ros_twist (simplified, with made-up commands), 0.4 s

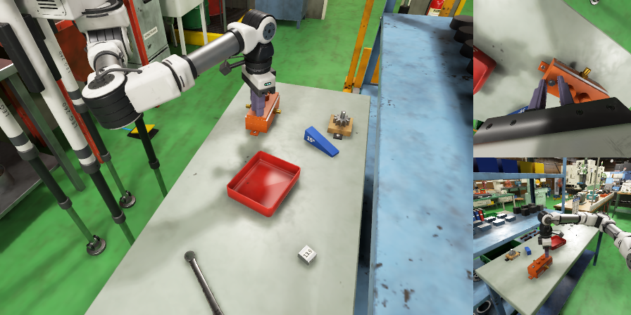R 680 -28 70, 0 -1 -100, -61 79 -1, 22. Base. Camera 820 -701 536, -21 69 -69, 96 26 -4

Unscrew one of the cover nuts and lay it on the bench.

twist: {linear: {x: 0.000, y: 0.000, z: 0.000}, angular: {x: 0.00, y: 0.00, z: -1.82}}
gripper: {position: 0.022}
cmd_vel: {linear: {x: 0.000, y: 0.000}, angular: {z: 0.000}}
